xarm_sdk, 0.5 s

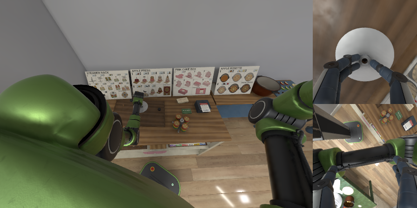R 274 -202 1500, 0 0 -100, 100 0 0, 126, tips 0 -75 146, 12 74 147, -12 74 147. L 522 515 833, 0 0 -100, 63 77 0, 21, tips 0 20 145, 12 -19 146, -12 -18 146. Base. Head 33 54. Camera 96 41 1706, 49 32 -81, 54 -84 0
right.set_servo_cartesian([273.8, -201.9, 1500.1, -179.9, 0.1, 90.0])
right.set_gripper_position(850)
right.move_thumb(0.0, -74.8, 145.6)
right.move_index(11.5, 73.6, 146.7)
right.move_middle(-11.5, 73.6, 146.7)
left.set_servo_cartesian([522.0, 514.8, 832.5, -179.8, -0.1, 140.8])
left.set_gripper_position(144)
left.move_thumb(0.0, 20.2, 144.9)
left.move_index(11.5, -18.9, 146.1)
left.move_middle(-11.5, -17.8, 146.4)
base.move(0.0, 0.0, 0.0)
head.move(33.0, 54.0)

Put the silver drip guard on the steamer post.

right.set_servo_cartesian([273.8, -202.1, 1500.1, -179.9, 0.0, 90.0])
left.set_servo_cartesian([522.0, 514.7, 832.4, -179.8, -0.1, 140.8])
left.set_gripper_position(73)
left.move_thumb(0.0, 13.3, 145.4)
left.move_index(11.5, -12.6, 146.1)
left.move_middle(-11.5, -16.0, 146.6)
